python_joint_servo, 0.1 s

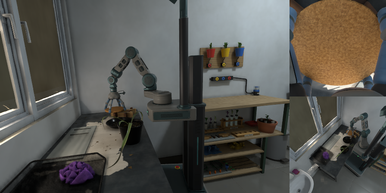R joints 58 -47 23 122 0 35 -86, 474 -201 94, 1 0 -100, 25 97 1, 160, tips 0 -99 154, 97 0 155, 0 97 155, -99 0 155. Torso joints 580. Base. Camera 161 1067 424, 3 -98 -18, -100 -2 -5
arm.servo_j([1.011, -0.821, 0.402, 2.129, -0.007, 0.604, -1.503])
arm.gripper.move(0.160)
arm.move_thumb(0.000, -0.099, 0.154)
arm.move_index(0.097, 0.000, 0.155)
arm.move_middle(0.000, 0.097, 0.155)
arm.move_ring(-0.099, 0.000, 0.155)
torso.move(0.580)
base.move(0.000, 0.000, 0.000)

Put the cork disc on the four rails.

arm.servo_j([1.118, -0.790, 0.398, 2.153, 0.002, 0.590, -1.680])
arm.move_thumb(0.000, -0.083, 0.160)
arm.move_index(0.068, 0.001, 0.164)
arm.move_middle(0.000, 0.071, 0.163)
arm.move_ring(-0.071, 0.001, 0.164)
